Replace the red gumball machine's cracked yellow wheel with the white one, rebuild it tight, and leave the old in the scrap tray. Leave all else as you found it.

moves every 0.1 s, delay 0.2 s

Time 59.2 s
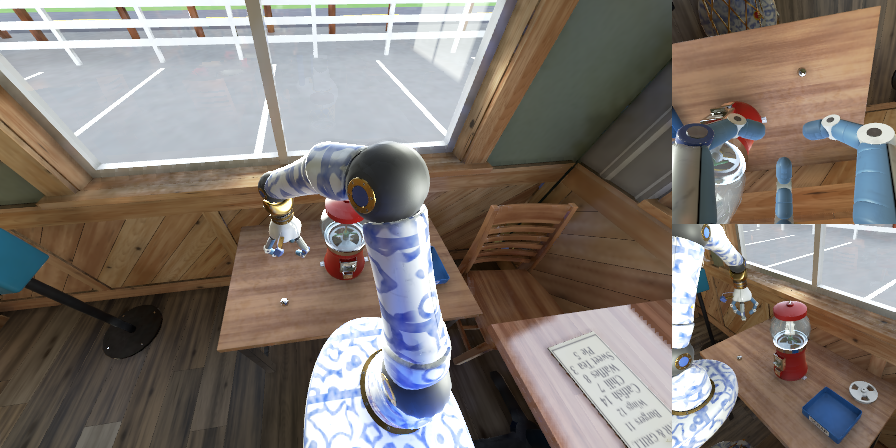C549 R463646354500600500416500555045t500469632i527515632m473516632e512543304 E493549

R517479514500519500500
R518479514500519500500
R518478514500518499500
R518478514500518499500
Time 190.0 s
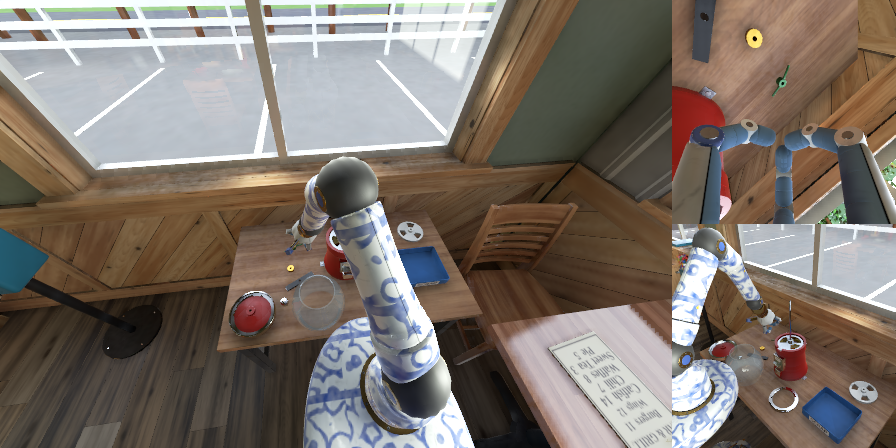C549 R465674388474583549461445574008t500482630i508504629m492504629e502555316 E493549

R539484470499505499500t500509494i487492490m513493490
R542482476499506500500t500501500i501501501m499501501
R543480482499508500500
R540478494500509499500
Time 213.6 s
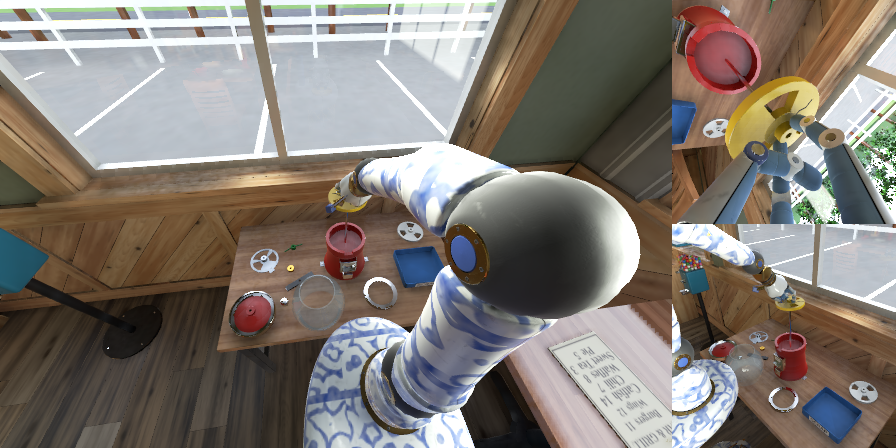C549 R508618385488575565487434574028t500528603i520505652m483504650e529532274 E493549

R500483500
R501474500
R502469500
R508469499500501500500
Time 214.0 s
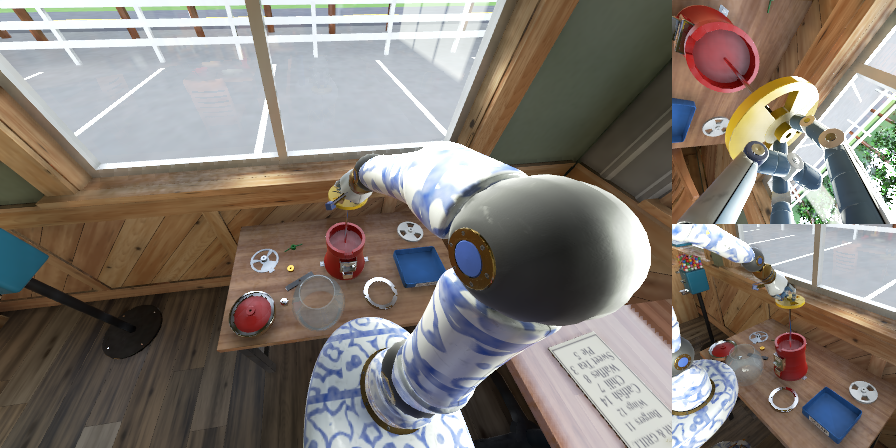C549 R508614385488575565487434574028t500528603i520505652m483504650e529532272 E493549

R515474499500503500500
R521487498500505500500
R526502498500506500500
R532517497500508500500
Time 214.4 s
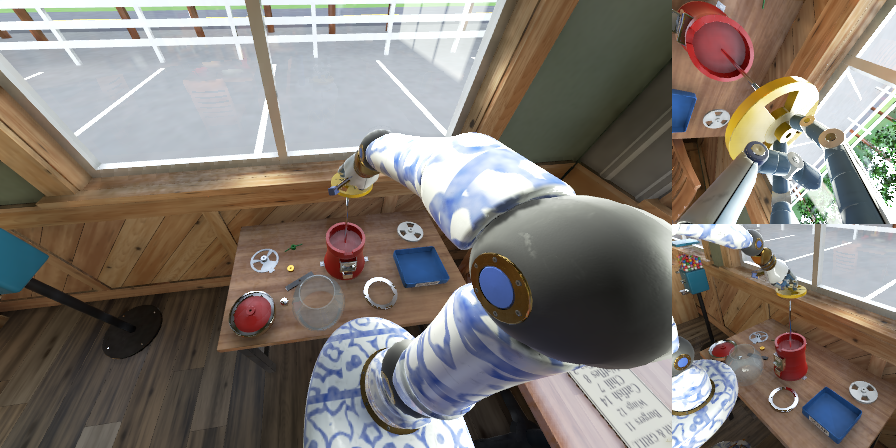C549 R510603385489575565488434574028t500528603i520505652m483504650e531532267 E493549

R537529497500509500500
R538535496500509500500
R537538496500510499500
R537539496500510499500
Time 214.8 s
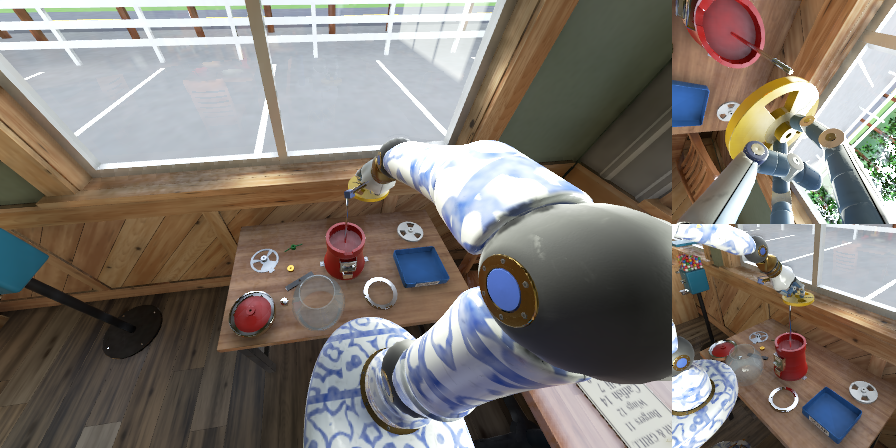C549 R525608383497575566497434575028t500528603i520505652m483504650e532532266 E493549

R536538496500509500500
R534535497500508500500
R532532497500508500500
R531531497500508500500
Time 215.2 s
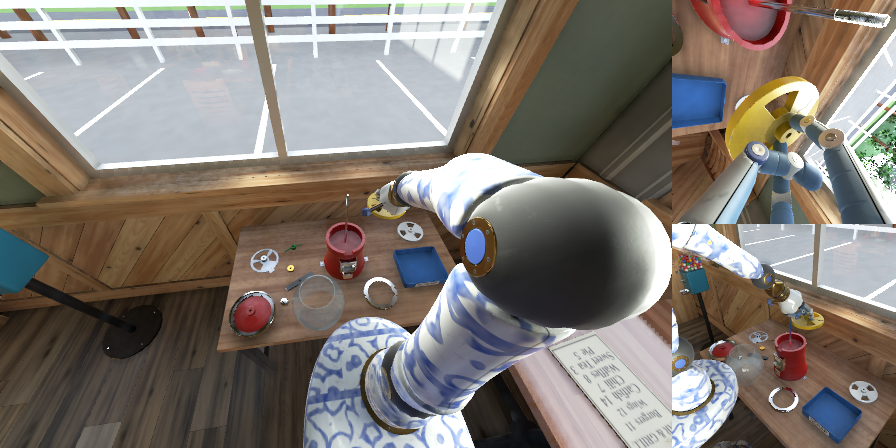C549 R541625382506575566507434575028t500528603i520505652m483504650e531532273 E493549

R530530497500507500500
R529529497500506500500e520506523
R530532496500507500500
R535536496500509500500
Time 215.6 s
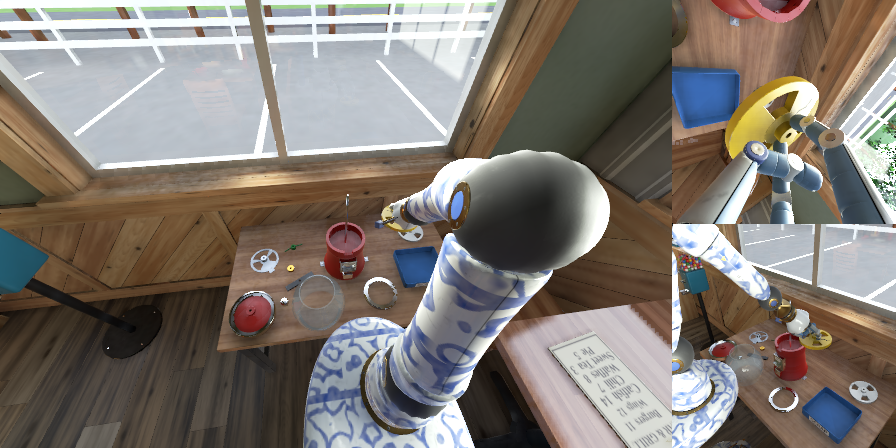C549 R554639380514575564516434574028t500528603i520505652m483504650e534534284 E493549

R536539497500509500500
R535540496500508500500
R533542496500508500500
R530544497500507499500
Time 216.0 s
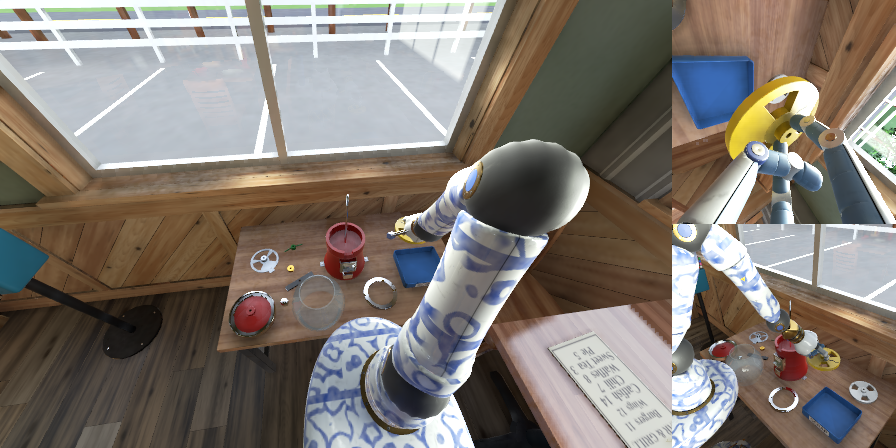C549 R569654379521575562524434571028t500528603i520505652m483504650e544539297 E493549

R525546497500506499500
R521547497500505500500
R516548498500504500500e529539529
R511547499e526540526
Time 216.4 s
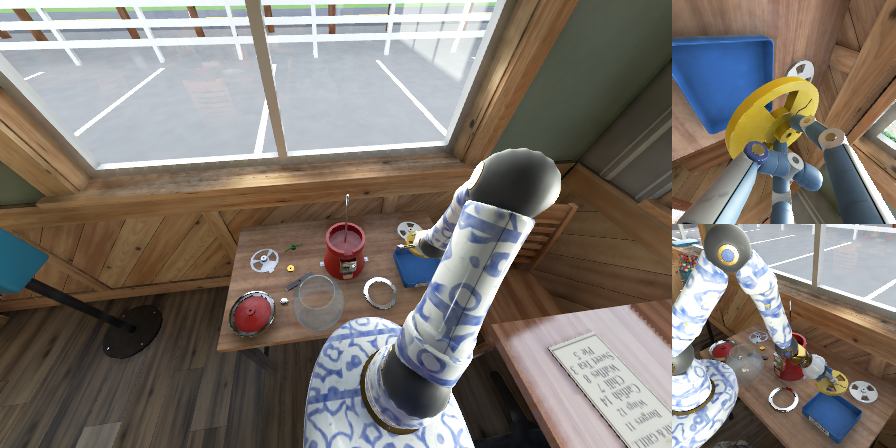C549 R582674378527575560531434569028t500528603i520505652m483504650e557551312 E493549

R506538499
R502527499500501500500
R500514499
hold
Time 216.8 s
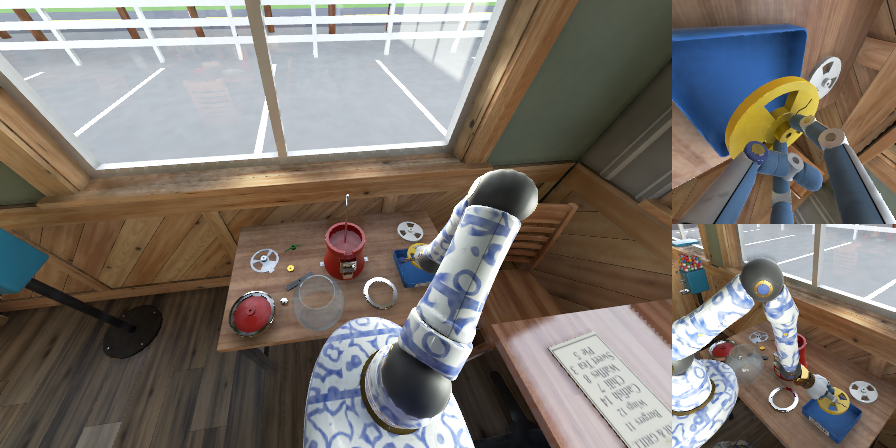C549 R587694377529575559534434567028t500528603i520505652m483504650e567567323 E493549

hold
hold
hold
R502508498
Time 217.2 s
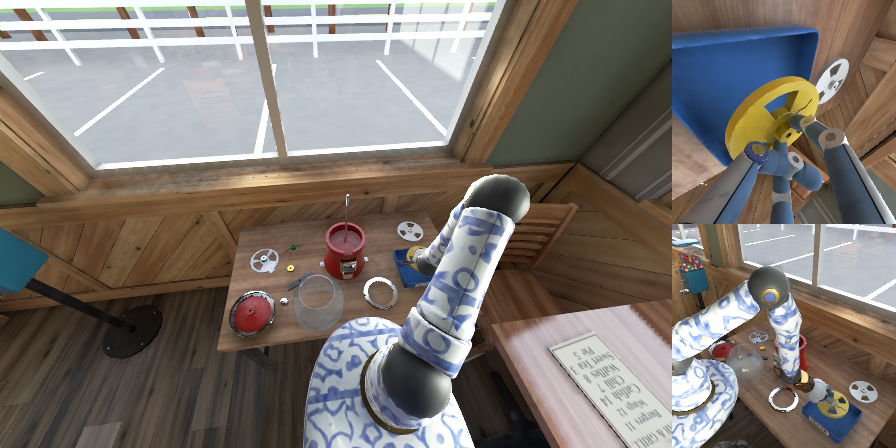C549 R587698377530575558534434567028t500528603i520505652m483504650e568570325 E493549

R503517496501501500500
R503523497
R502525498
R500521499
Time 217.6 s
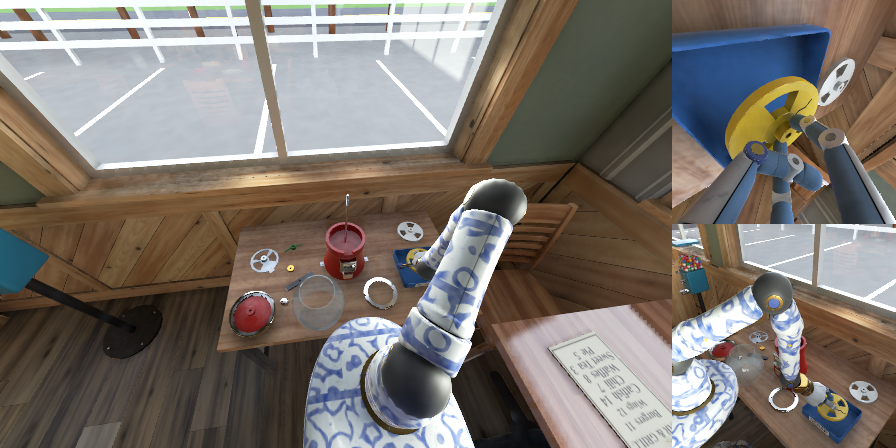C549 R588703376530575559535434567028t500528603i520505652m483504650e570574327 E493549

R500516500
R500508500
hold
hold
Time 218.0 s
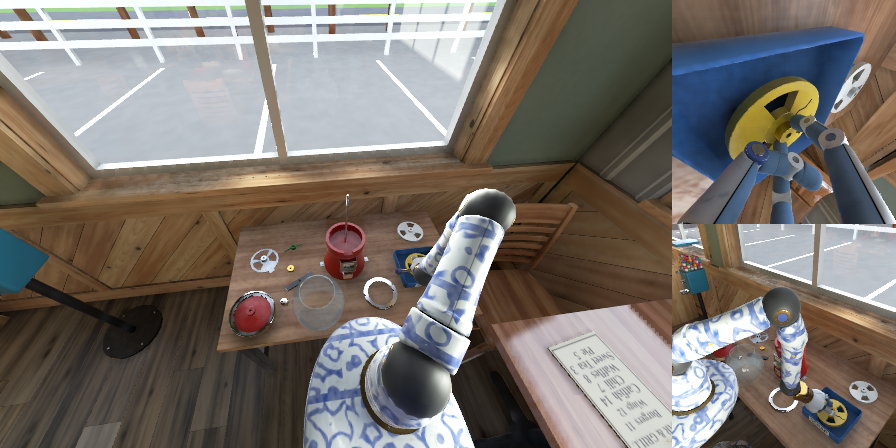C549 R589711376530575559535434566028t500528603i520505652m483504650e573583330 E493549

R499500500
R499502500500500499500
R500503500
R500504500
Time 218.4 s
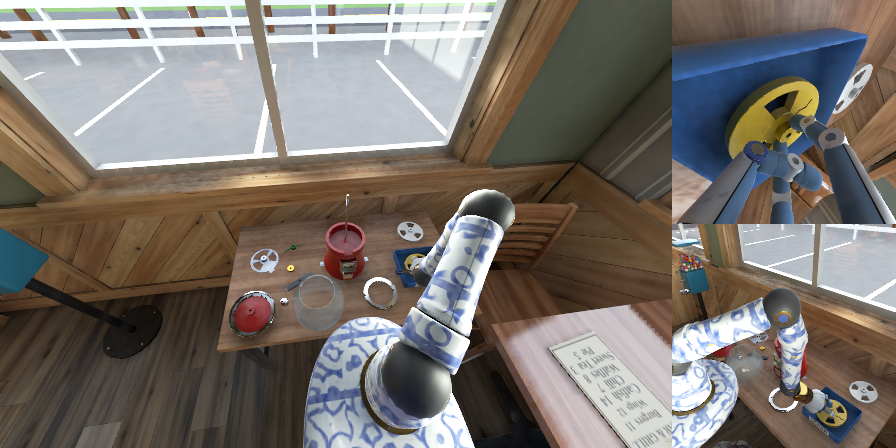C549 R588711376530575559535434566028t500528603i520505652m483504650e573584331 E493549

R500505500
R500505500
R500504499
R500504499
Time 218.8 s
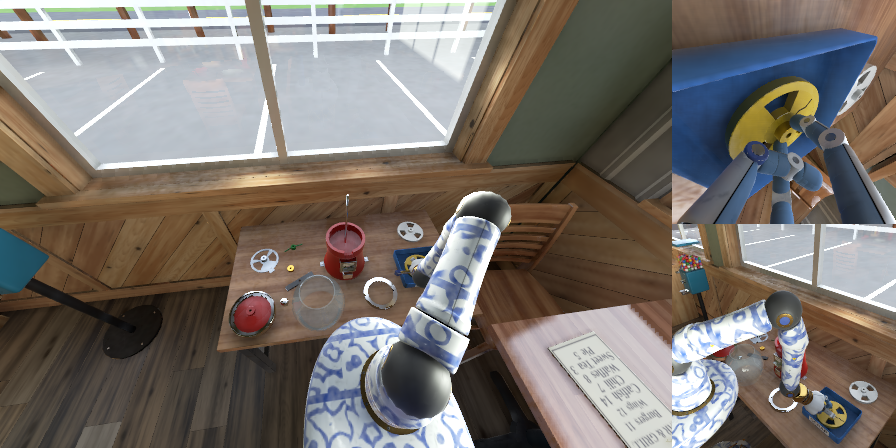C549 R589714376531575559534434566028t500528603i520505652m483504650e573586332 E493549

R500499500
hold
hold
hold
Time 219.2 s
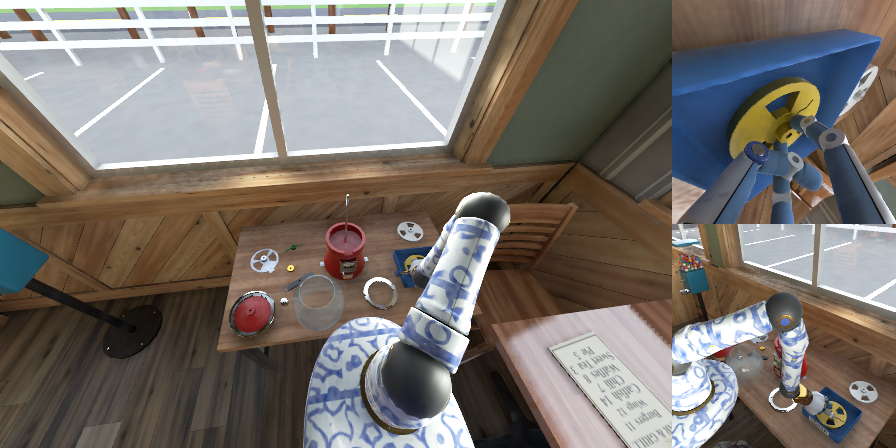C549 R589714376531575559534433566028t500528603i520506652m483505651e573586332 E493549

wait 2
Ri507504501m493504501
Ri509507499m492506499
Rm492507499
Ri508507498m492507498
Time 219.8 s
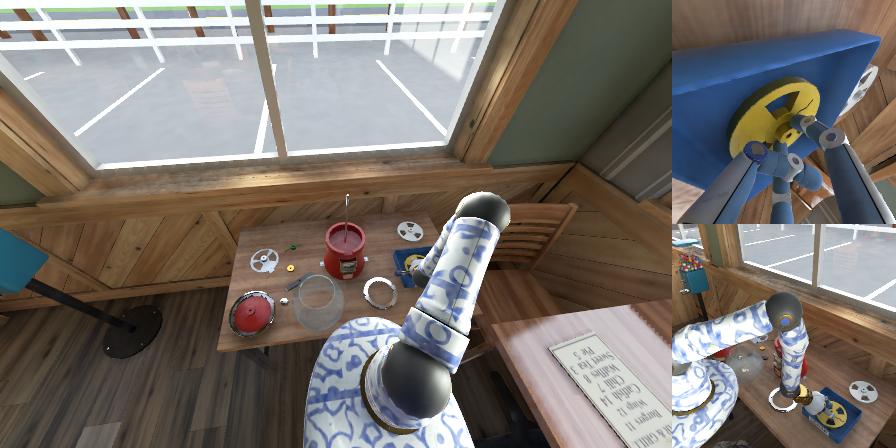C549 R589714376531575559534434566031t500528603i521507652m481506651e573586332 E493549

Ri508507498m492508498
Ri508507497m491508498
Ri506506497m491507498
Rm494505499
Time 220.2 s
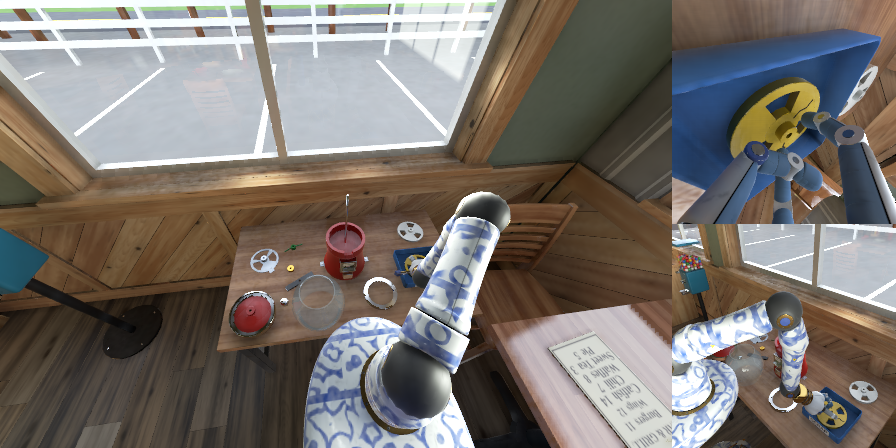C549 R589714376531575559534434566045t500528603i530514650m473513649e573586332 E493549

hold
hold
R500493500t500477521i498500493m502499493
R500484500t500457530i493497487m507496487
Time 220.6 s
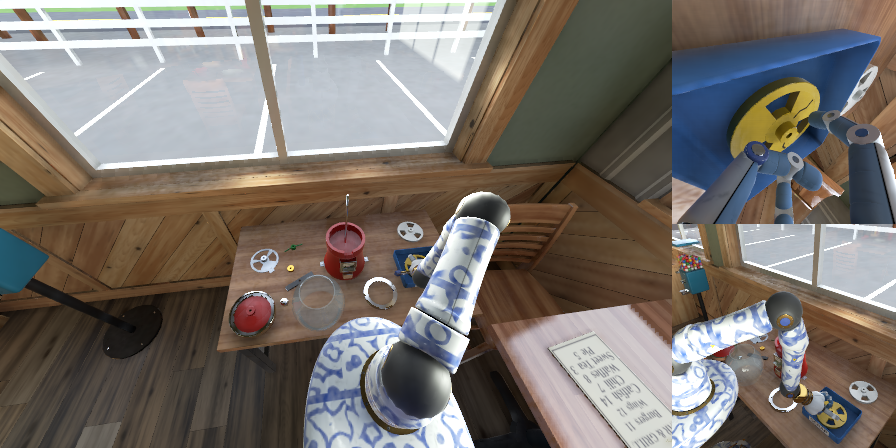C549 R589714376531575559534434566057t500528603i535520647m465520647e573586332 E493549

R499473500500500501500i493496487m507496487
R500464502i492495492m508496492
R501462508499499501500i491495497m509495497
R501465516498499501500i491495499m509495499
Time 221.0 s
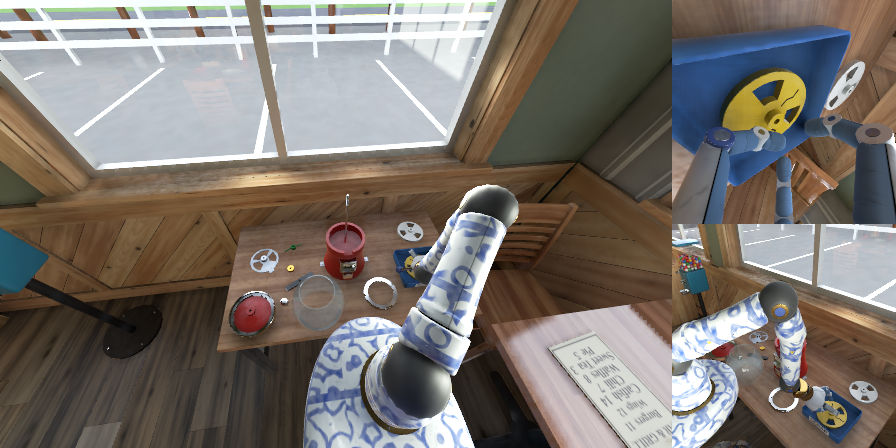C549 R588705376530575559535434566034t500489631i528516635m472516635e571580329 E493549

R501474526497498501500i490494499m510494499
R500482536497497501500t500500499i497498498m503498498
R501490543497496501500t500508495i490494493m510494493
R501494548497496501500t500501500i497498500m504498500
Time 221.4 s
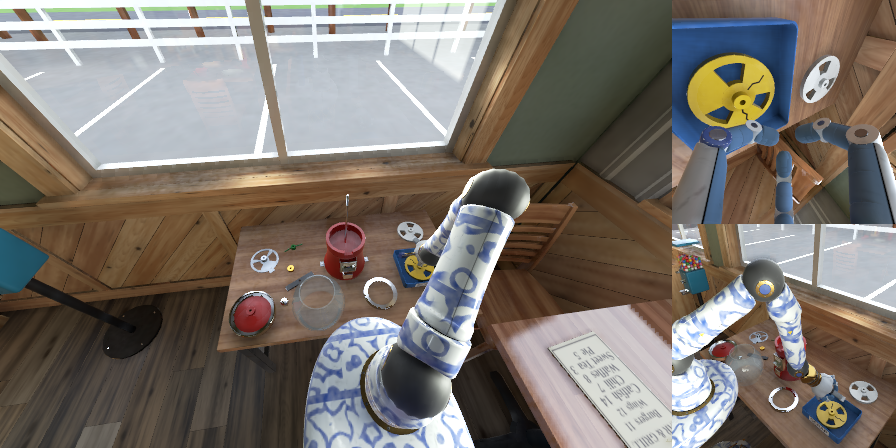C549 R589692385528577557534436569021t500485633i518510633m482510633e565567324 E493549

R501496550497496502500t500499501
R500496551497496502500i500500503m500500503
R501498550497497501500t500505497i493496495m507496495
R501501547497497501500t500499500i499500500m501499500
